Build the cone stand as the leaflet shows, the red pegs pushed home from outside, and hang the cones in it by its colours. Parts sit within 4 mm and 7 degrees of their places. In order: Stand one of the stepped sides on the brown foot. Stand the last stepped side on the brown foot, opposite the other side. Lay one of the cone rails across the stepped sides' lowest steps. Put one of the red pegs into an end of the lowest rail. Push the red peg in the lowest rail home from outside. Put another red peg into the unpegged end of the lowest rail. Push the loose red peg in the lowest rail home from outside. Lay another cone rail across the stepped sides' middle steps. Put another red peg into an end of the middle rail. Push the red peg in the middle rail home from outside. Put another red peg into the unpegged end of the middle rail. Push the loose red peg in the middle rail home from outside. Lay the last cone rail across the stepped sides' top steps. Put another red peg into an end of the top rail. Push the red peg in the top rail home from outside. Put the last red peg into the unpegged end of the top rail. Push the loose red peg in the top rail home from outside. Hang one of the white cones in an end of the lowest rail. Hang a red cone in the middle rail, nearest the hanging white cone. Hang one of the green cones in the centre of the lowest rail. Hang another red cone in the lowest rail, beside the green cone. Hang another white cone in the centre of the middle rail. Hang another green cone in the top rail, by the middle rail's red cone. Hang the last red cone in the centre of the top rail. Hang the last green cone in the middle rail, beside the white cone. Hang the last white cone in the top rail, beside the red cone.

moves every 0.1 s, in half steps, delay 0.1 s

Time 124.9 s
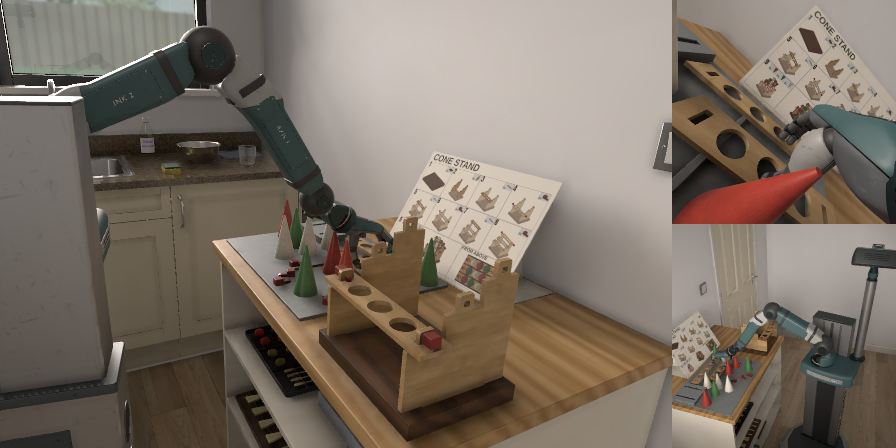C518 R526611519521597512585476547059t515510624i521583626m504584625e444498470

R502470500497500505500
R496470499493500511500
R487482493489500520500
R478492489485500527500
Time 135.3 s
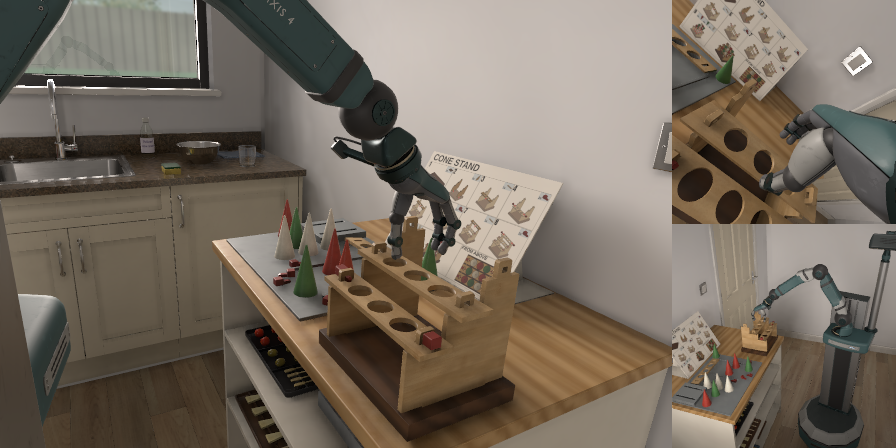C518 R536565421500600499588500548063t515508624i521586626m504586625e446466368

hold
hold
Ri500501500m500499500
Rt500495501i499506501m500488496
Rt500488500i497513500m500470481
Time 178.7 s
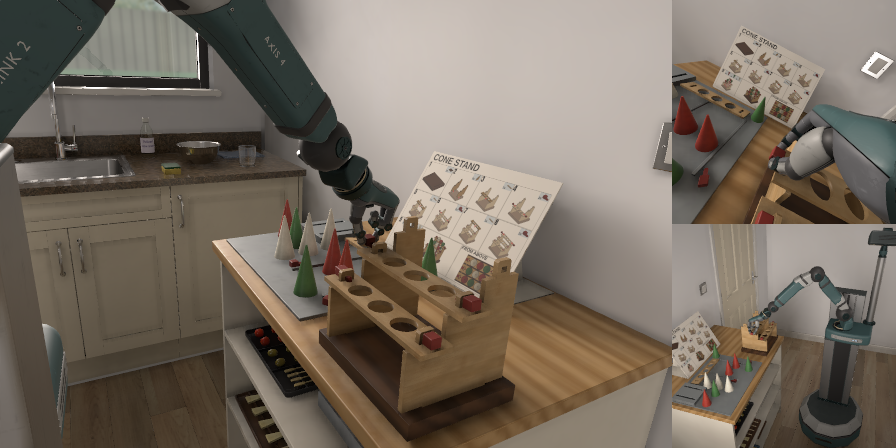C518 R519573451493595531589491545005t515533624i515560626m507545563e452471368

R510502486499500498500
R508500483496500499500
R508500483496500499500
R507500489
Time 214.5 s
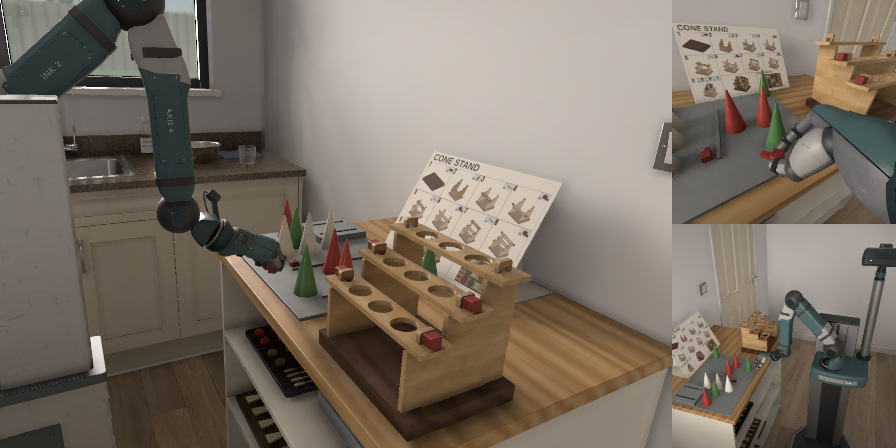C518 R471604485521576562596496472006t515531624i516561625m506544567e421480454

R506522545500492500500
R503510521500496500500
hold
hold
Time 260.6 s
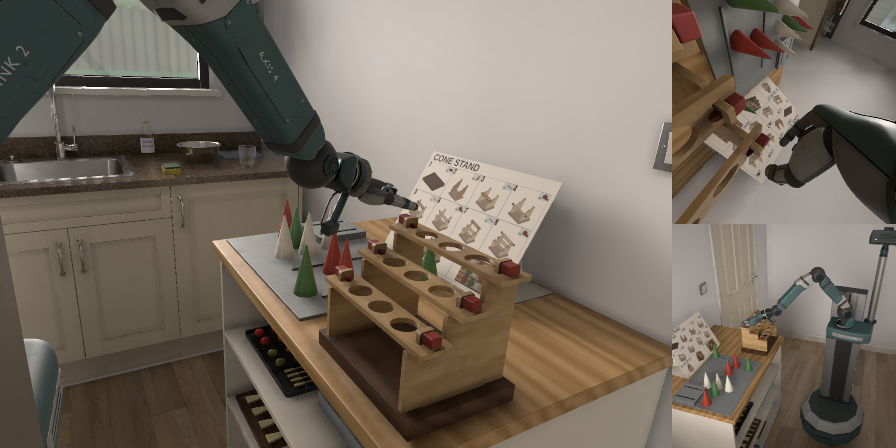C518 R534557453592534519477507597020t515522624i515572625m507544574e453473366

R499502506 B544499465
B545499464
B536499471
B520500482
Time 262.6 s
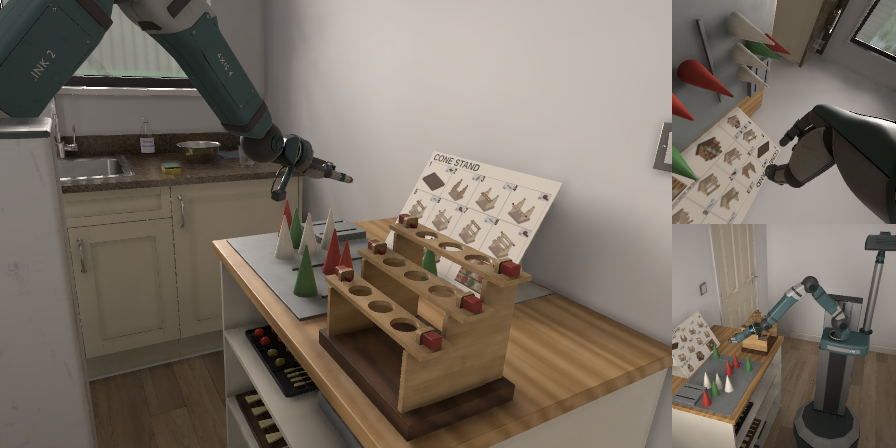C518 R506557501590534527469507595021t515522624i515572625m507544574e433473407

R497504503498502508500t500492500i500508500
R492510506496502517500t500490500i500509500
R486520515492506531500
R478530522490510543500
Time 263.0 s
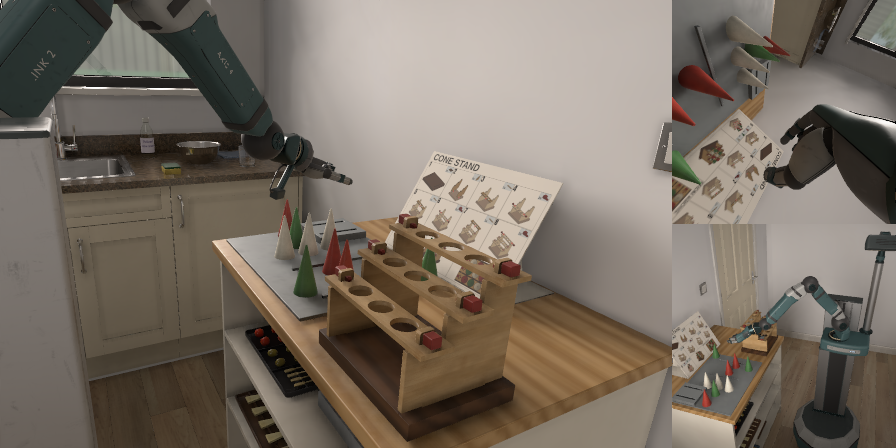C518 R505558502588540525470507595030t515516624i515578625m507544574e432473407

R475538527487516552500
R474540529488522559500
R476540531489530561500
R474542531494538560500
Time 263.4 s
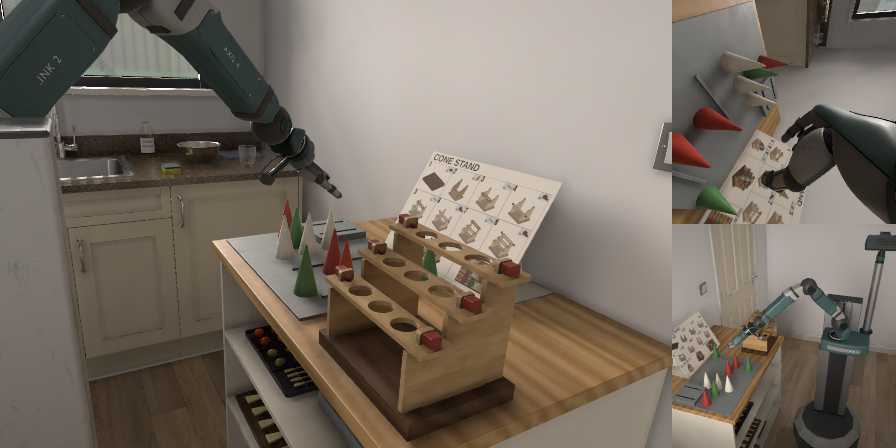C518 R500566506570570512479505598035t515512624i515581625m507544574e433476411

R474542531500546560500
R476542529504554559500
R479542526509562556500
R480542522514566553500
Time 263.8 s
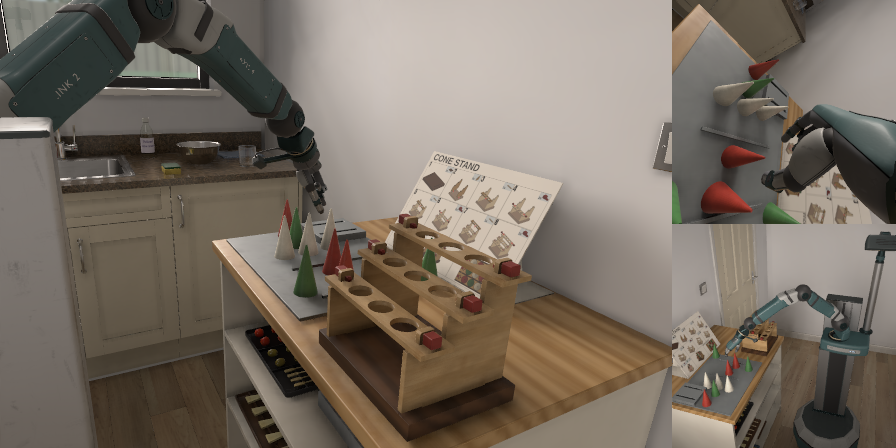C518 R494576512534594493509504599035t515512624i515581625m507544574e436485419

R481540520521568548500
R479540518527568543500
R478542513531568541500
R478544513536566538500
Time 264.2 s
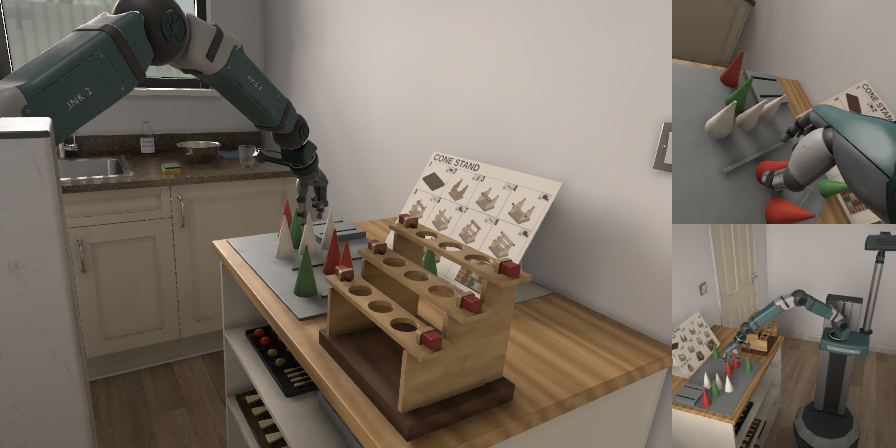C518 R488585516496600500555503584035t515512624i515581625m507544574e438491423

R474548512543562535500
R472552514548556532500
R470554513553548529500
R470554513555540526500
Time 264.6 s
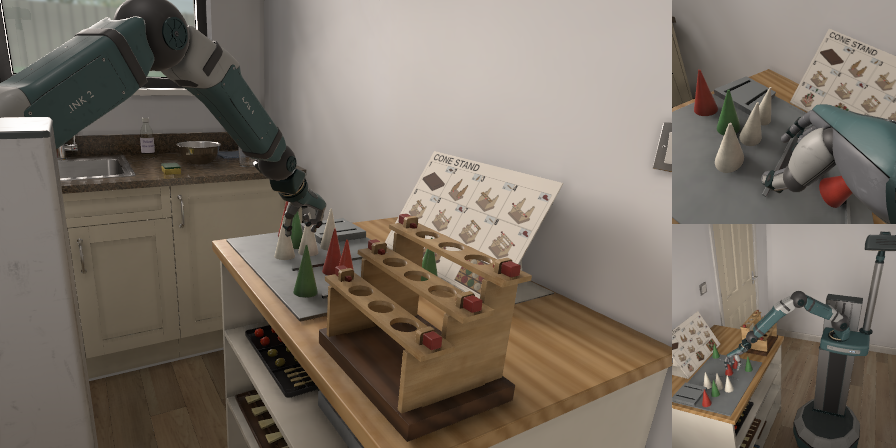C518 R483595520478591535585501552035t515512624i515581625m507544574e438493425

R470554513554530521500
R472548514550522516500
R479536509538514511500
R488522505525508506500
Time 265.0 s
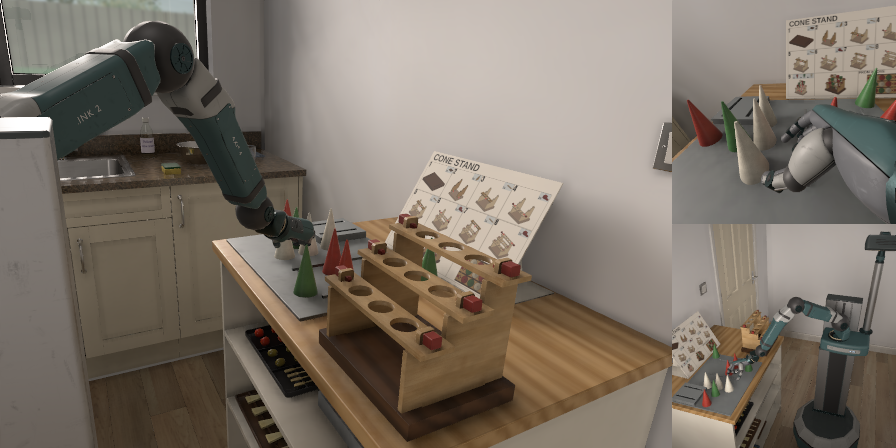C518 R476605525477567571595500530035t515512624i515581625m507544574e438502430

R493510502
R498502501504500501500
hold
hold
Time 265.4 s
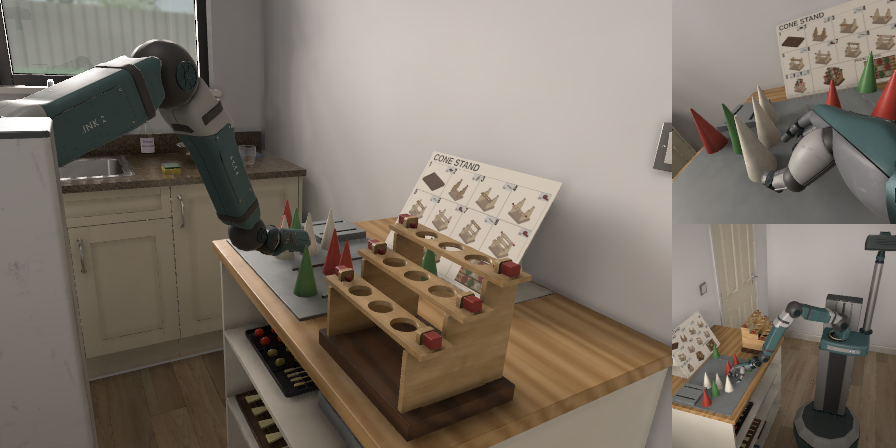C518 R475608526478557579596500527035t515512624i515581625m507544574e438506433

R497510514
R492520525500496500500
R488526532
R490524533500496500500
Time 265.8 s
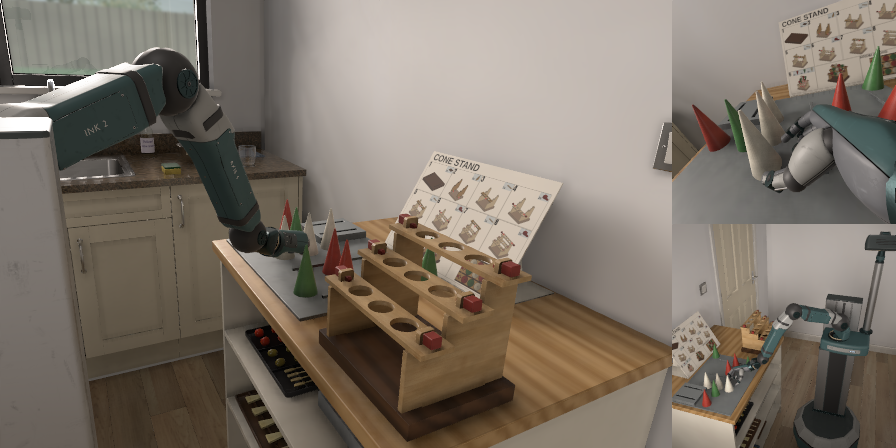C518 R473611529477557578596500529035t515512624i515581625m507544574e438509434

R493520529
R492518525500498500500
R494512515500498500500
hold
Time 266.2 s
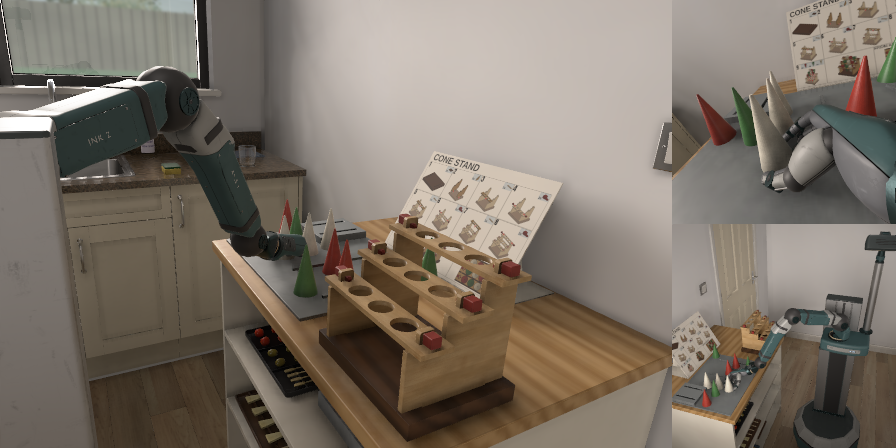C518 R472615535475557578595500531035t515512624i515581625m507544574e437515437

hold
Rt500506500i500495500
hold
Ri500495500
Rt500500501i500499500
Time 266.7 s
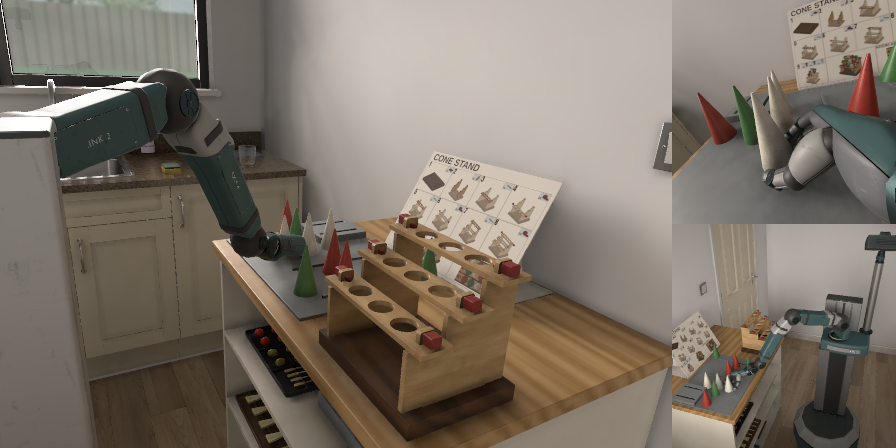C518 R472615535475557578595500531030t515516624i515578625m507544574e437516437

Rt500501500i500499500m500500499
R500496500i500498500m500500498
R500490500t500502500
R500478500t500502500m500500498
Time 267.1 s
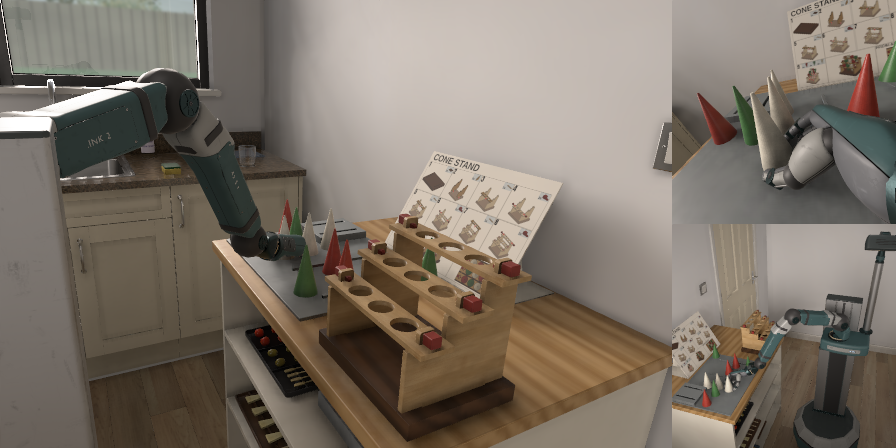C518 R472615535475557578595500531029t515516624i515577625m507544573e437516437

R500464498
R500436498
R500410500
R498398500
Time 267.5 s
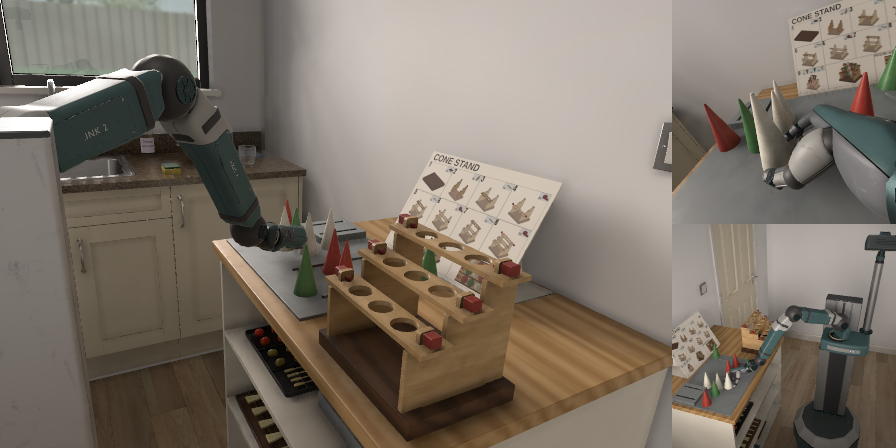C518 R472607535475557578595500531029t515516624i515577625m507544572e436509435

R498400500
R498422501
R500446502
R500474502
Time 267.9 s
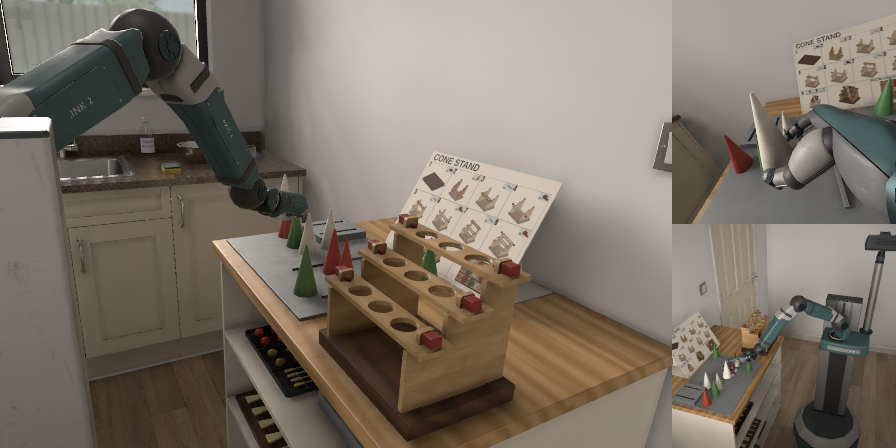C518 R472587535475557578595500531029t515516624i515577625m507544571e433495429

hold
hold
hold
R505496489495498497500
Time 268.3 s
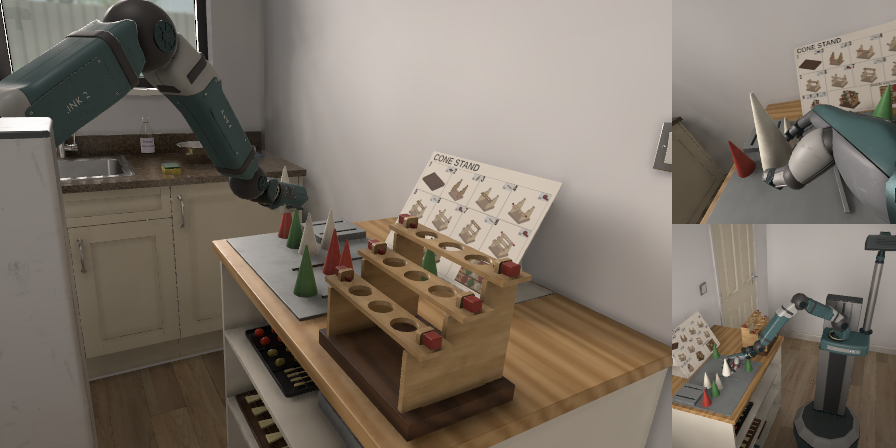C518 R472584535475557578595500531029t515516624i515577625m507544571e432493428

R512492476487498495500
R523484456475496492500
R532478438466492488500
R538474427459488484500
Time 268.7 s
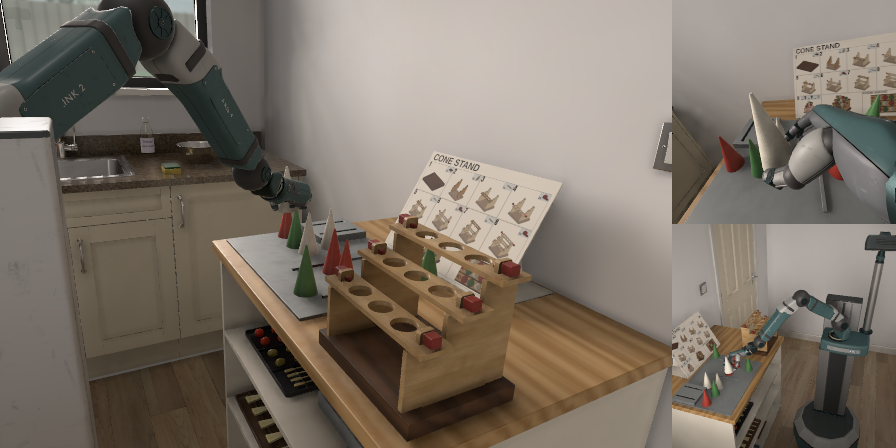C518 R475582528476568569594500533029t515516624i515577625m507544571e433489424

R539474423455482483500
R541474424455478481500
R541474424456472479500
R541474424456466477500
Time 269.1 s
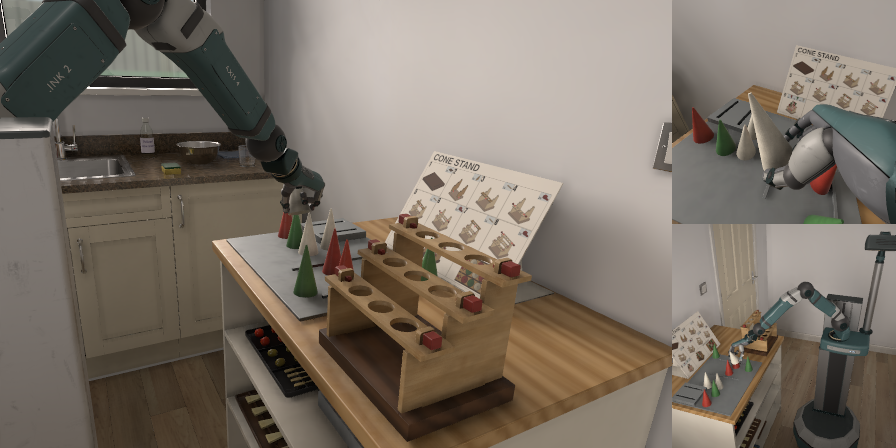C518 R483577511479589542589499546029t515516624i515577625m507544571e434480415

R541476424459462474500
R539478423462456470500
R538478421464452469500
R538478421467450465500
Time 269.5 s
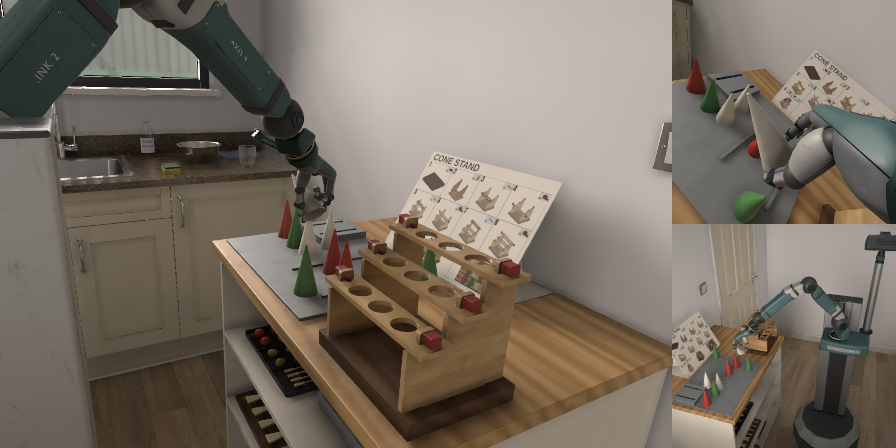C518 R492573494492599510572499570029t515516624i515577625m507544571e434474407

R536478418470450462500
R534480418473450458500
R535482416477454457500
R535482414480460456500
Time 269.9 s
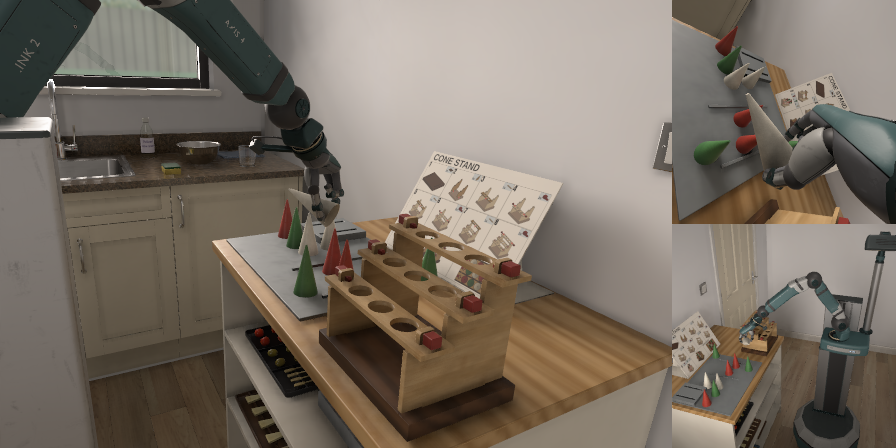C518 R500568476520598492542499591029t515516624i515577625m507544571e433468399

R535482414484466455500
R536484412487472454500
R538486412489478452500
R538486412489484452500
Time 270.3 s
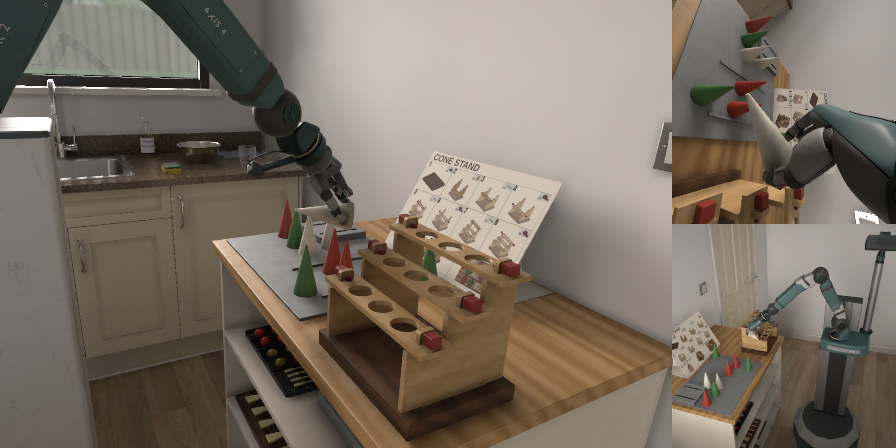C518 R509564458553584490519499598029t515516624i515577625m507544571e429463389

R538486412491488453500
R540486411493494453500
R540486411493498453500
R540488411493502453500
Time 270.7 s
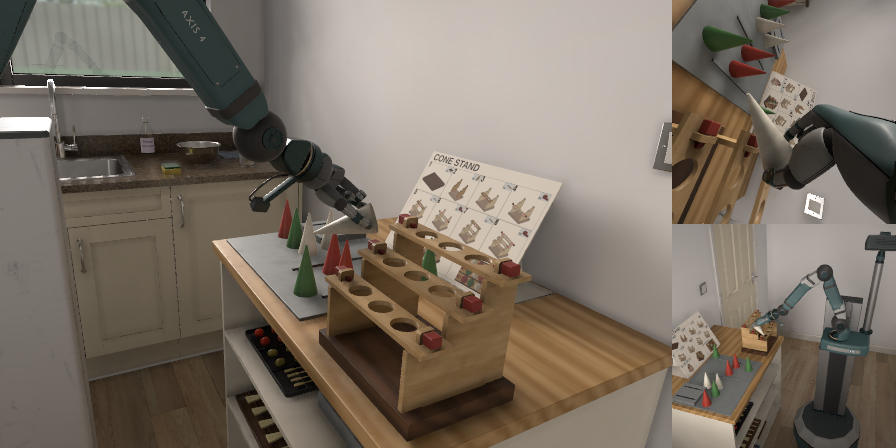C518 R518560441579560491512499599029t515516624i515577625m507544571e428460382

R540488413493506453500
R542488413493508451500
R544488414491510451500
R544488414489514452500
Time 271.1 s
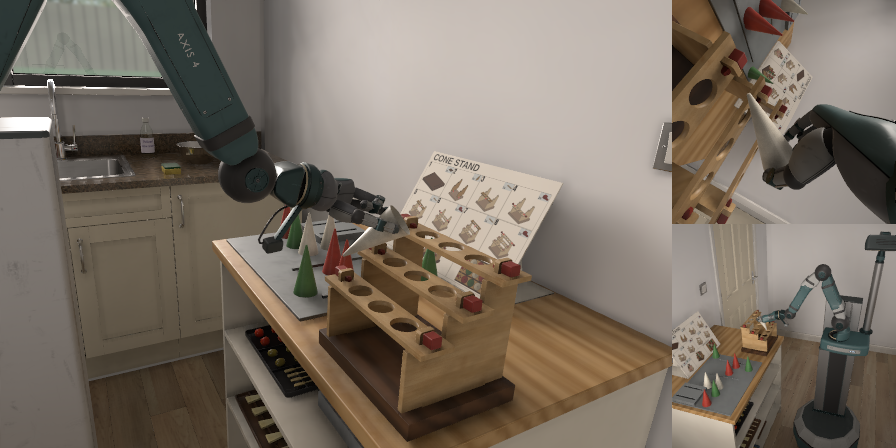C518 R526556423595529485516500599029t515516624i515577625m507544571e432461380

R544488414489516452500
R543490416489518454500
R542494420490518456500
R534508436490516465500
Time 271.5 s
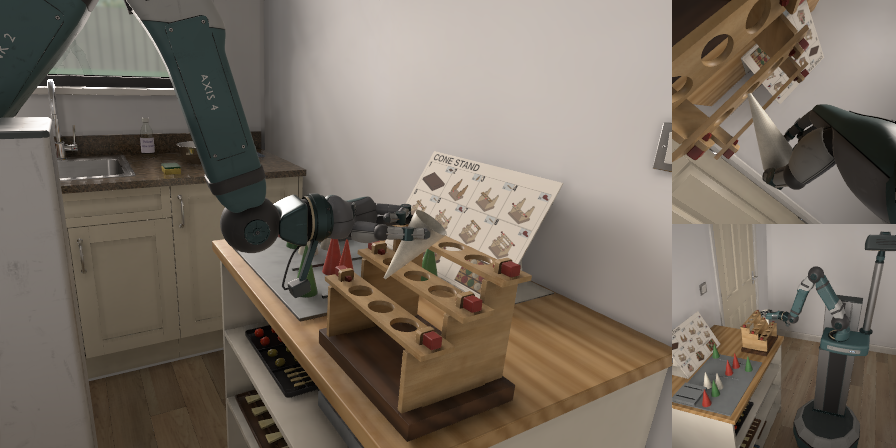C518 R535553405596495473527500596029t515516624i515577625m507544571e445467380

R523526456492512475500
R510548478
R498564491499502496500
R485566501
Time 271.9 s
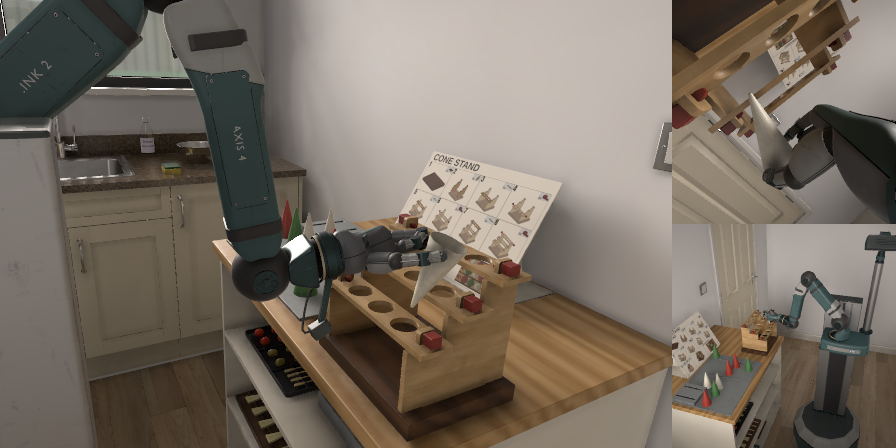C518 R539559397592480467533500594029t515516624i515577625m507544571e459478381

R479558503500498500500
R478546505500498500500
R483534504
R491520502
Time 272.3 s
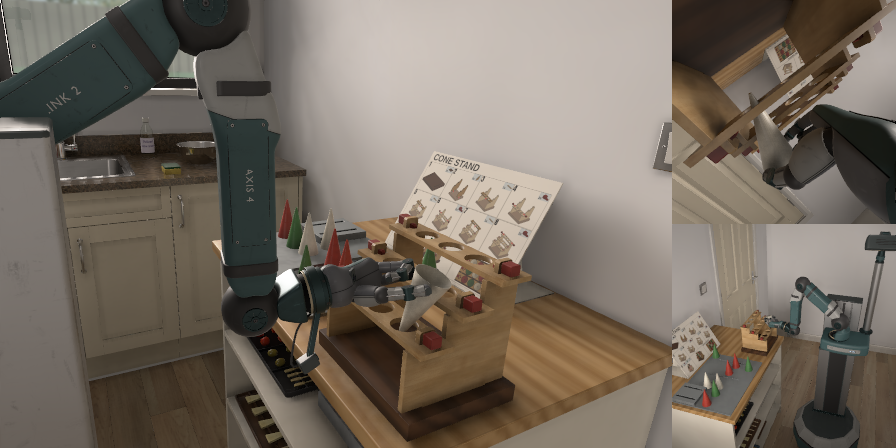C518 R535570398593479468532500595029t515516624i515577625m507544571e467488384

hold
R496496501501500502500
R489492503503498505500
R486490505502498507500
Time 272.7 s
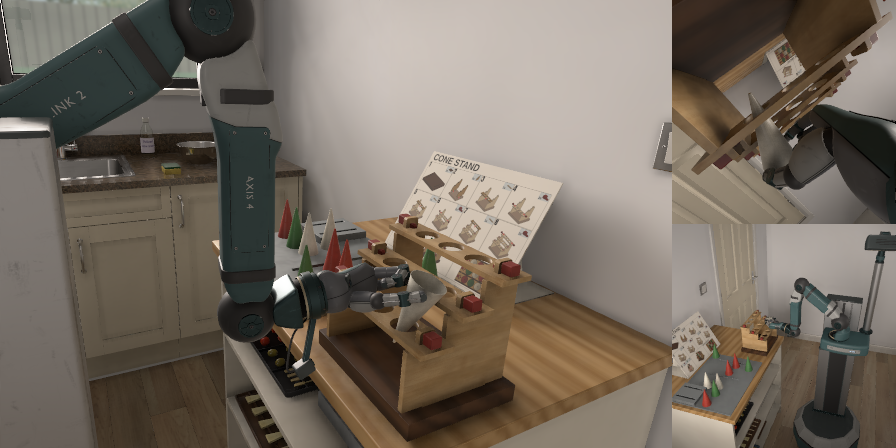C518 R533572398593480469532500595029t515516624i515577625m507544571e468490385

R487490503502498509500
R487490503504498509500
R486490505504498509500
R486490505502498509500
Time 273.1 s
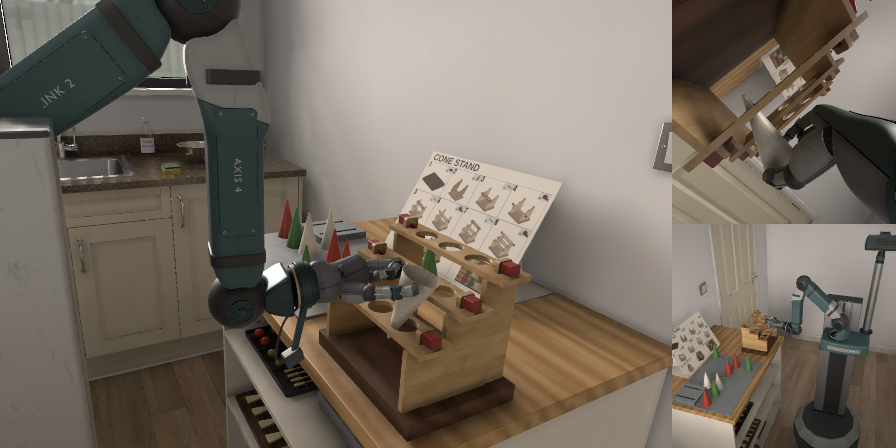C518 R531570399595487470530500595029t515516624i515577625m507544571e464485384

R488490505502498509500
R489492503503498511500
R489492503505498514500
R487494503504498515500
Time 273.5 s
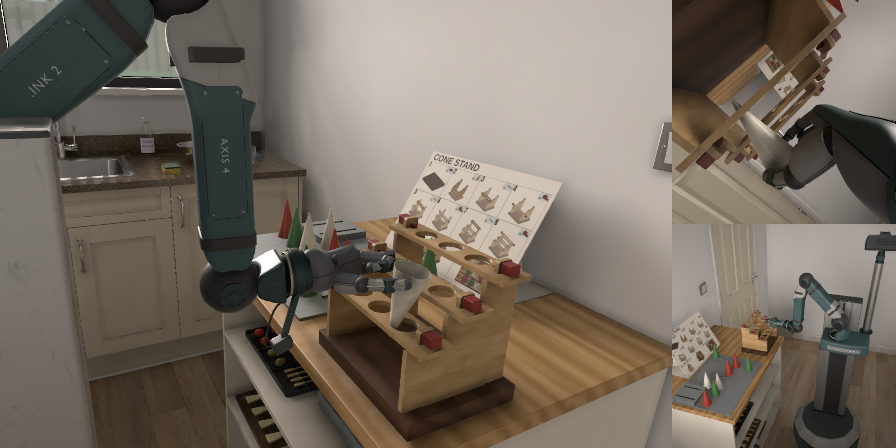C518 R528568400596493471529500596029t515516624i515577625m507544571e460480384

R487494503504498515500
R489494503504498515500
R489494503504500515500
R491494502504500515500
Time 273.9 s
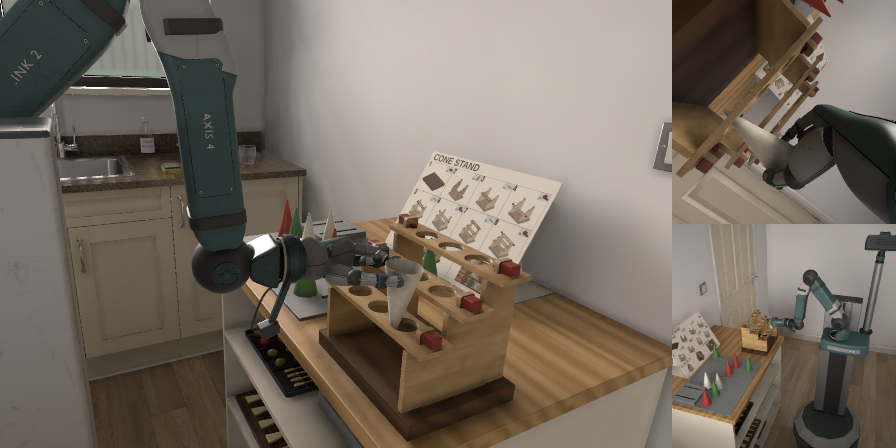C518 R526567401596506472528500596029t515516624i515577625m507544571e453474382

R491496502503500513500
R494498501502500507500
R498500501
hold
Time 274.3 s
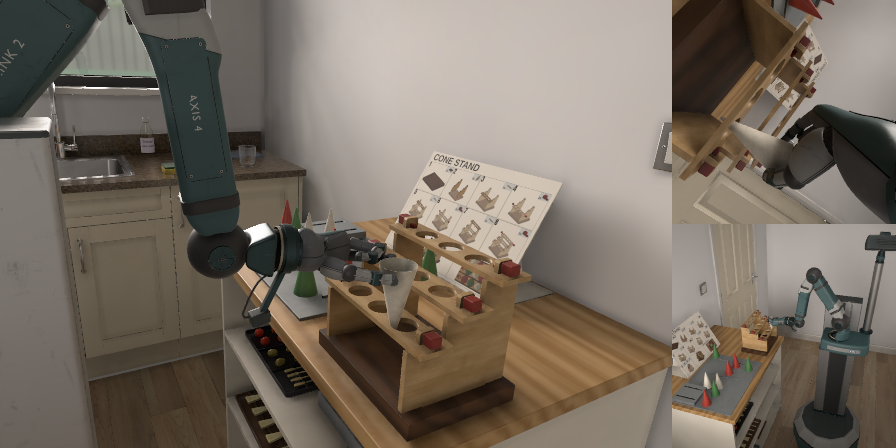C518 R524567401595514473528500596029t515516624i515577625m507544571e448470380

hold
R504510499
R509524498
R513544499500502498500
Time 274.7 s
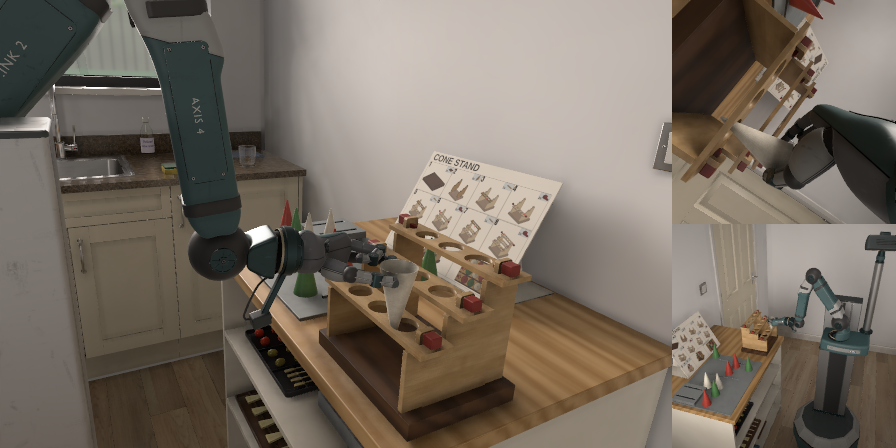C518 R525569401595514473528500596029t515516624i515577625m507544571e449470381

R515556497501502496500
R513552497501502496500
R509540498503502497500
R502528499
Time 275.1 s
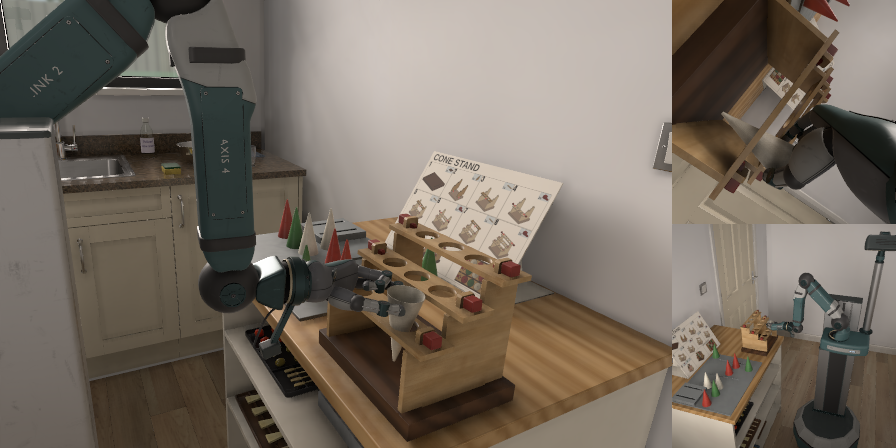C518 R527579401595512472529498596029t515516624i515577625m507544571e460480384

R500520500500500500500
R500512502t500501500i500499500
Rt500499500i500501500
Rt500497500i500503500
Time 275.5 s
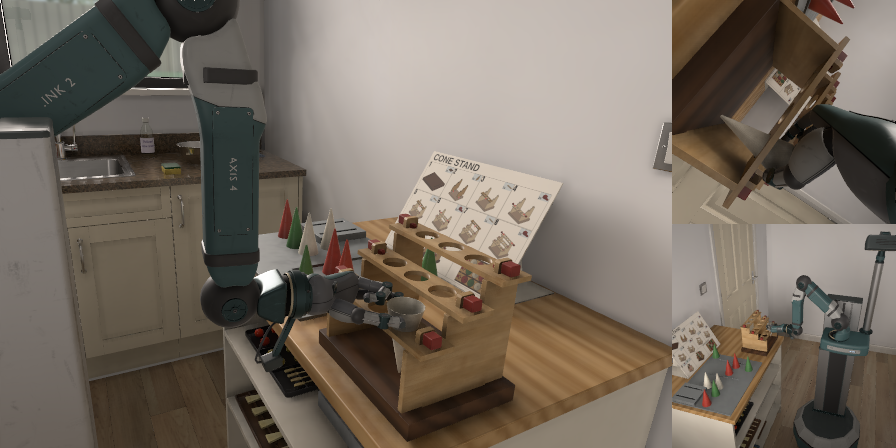C518 R528583401595511472529498596029t515516624i515577625m507544571e464485385

hold
Ri500502500
R498498500m500500501
R491494502m500500502
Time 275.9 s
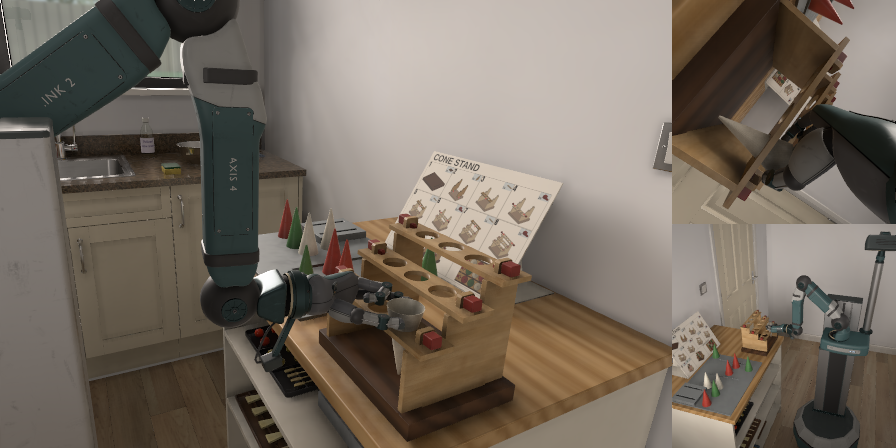C518 R528582401595512472529498596033t515513624i515580625m507544571e464485385

R480486505500498500500
R469478509500496500500m500500502
R460474511500494500500
R465476510
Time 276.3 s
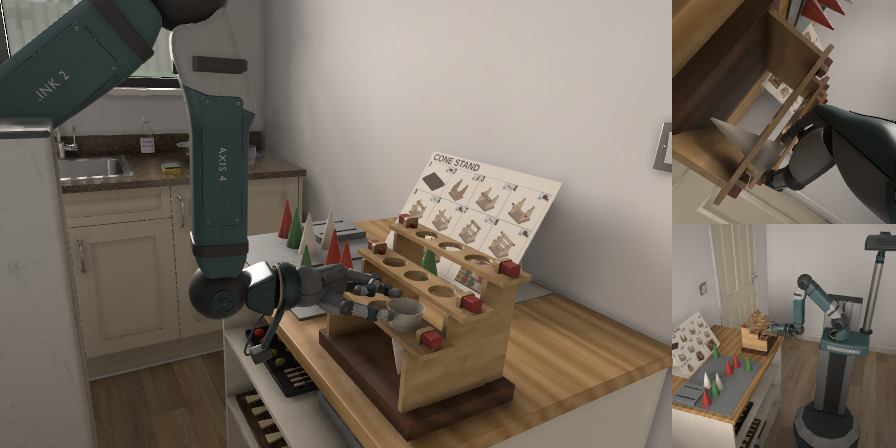C518 R523579402596512474527498596033t515513624i515580625m507544574e461482386

R474482506500496500500
R487490503
hold
hold
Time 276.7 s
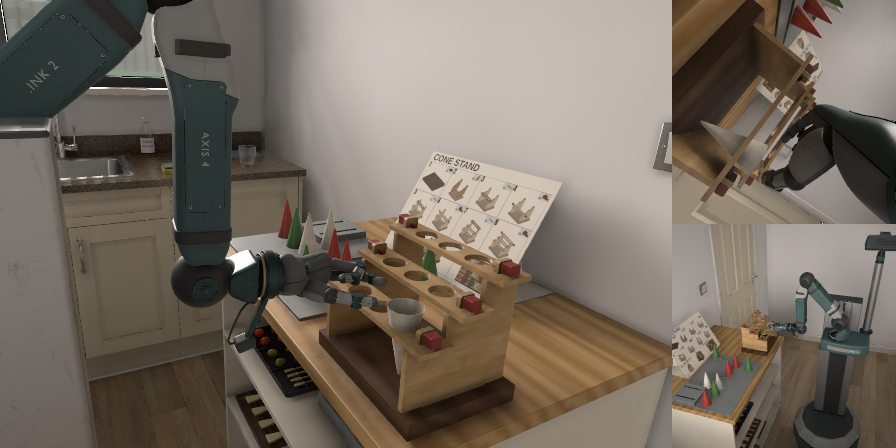C518 R518576403596512476524498597033t515513624i515580625m507544574e457478386

hold
R500492510501498506500t500499500i500502500
R499484520504496515500
R497472536507496531500i500501500
R496462550510496544500
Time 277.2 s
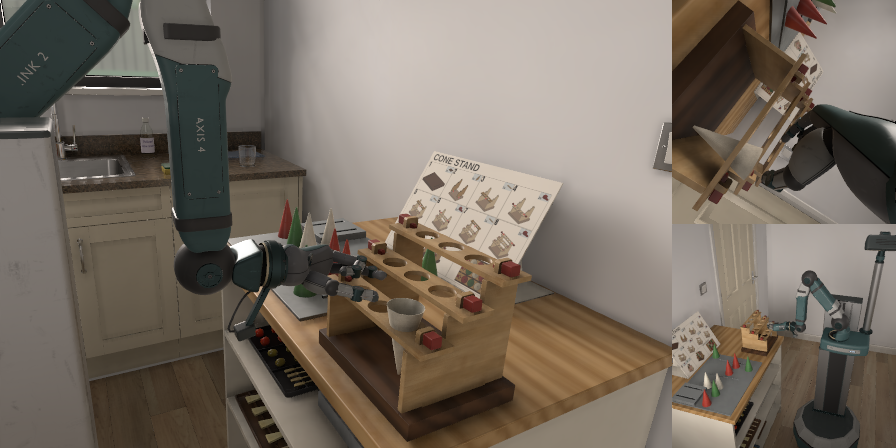C518 R518574406595520478523498597035t515513624i515581625m507544574e453474385

R495456563512498552500
R494456568513500557500
R495460571514504559500
R497468573514510559500
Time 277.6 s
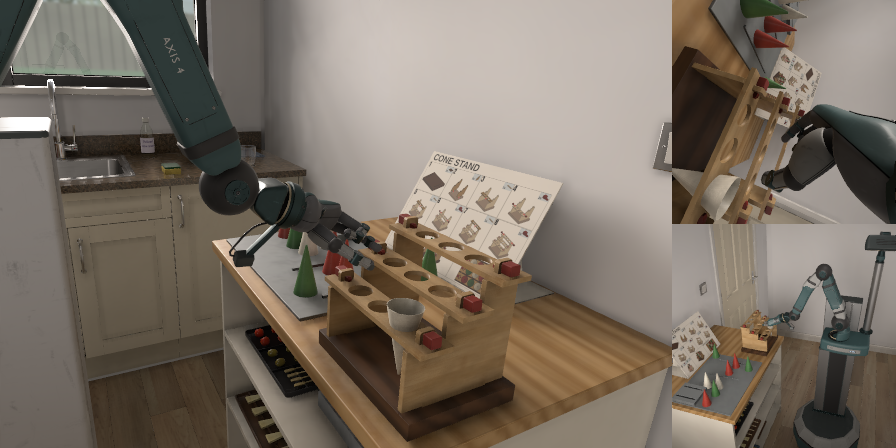C518 R517567419582555482523498597035t515512624i515581625m507544574e432461378

R498476576516516560500
R498482576519524558500
R499488574523534557500
R499492574526542556500
